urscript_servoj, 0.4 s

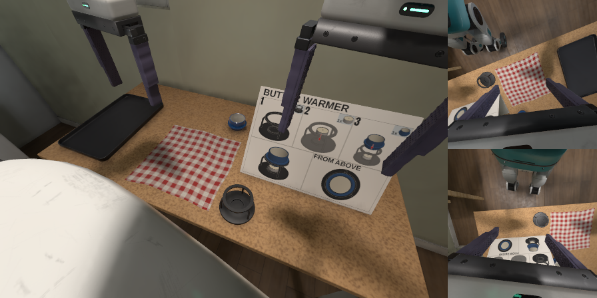R joints 124 8 -89 86 -57 97 -99, 372 28 1154, 0 0 -100, 0 100 0, 128. L joints 9 117 8 109 121 -96 21, 330 427 1124, 0 0 -100, 0 100 0, 128. Torso joints 367. Base. Camera 135 46 1336, 56 39 -73, 58 -82 0
servoj([2.1637, 0.1320, -1.5599, 1.4986, -0.9888, 1.6927, -1.7339]) # right
rq_move(0) # right
servoj([0.1637, 2.0473, 0.1335, 1.9049, 2.1200, -1.6840, 0.3609]) # left
rq_move(0) # left
set_torso([0.367])
set_base([0.000, 0.000, 0.0000])

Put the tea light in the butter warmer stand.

servoj([2.1630, 0.1355, -1.5595, 1.5013, -0.9886, 1.6931, -1.7343]) # right
servoj([0.1543, 2.0513, 0.1391, 1.9017, 2.1222, -1.6807, 0.3604]) # left
set_base([0.017, -0.002, -0.1745])
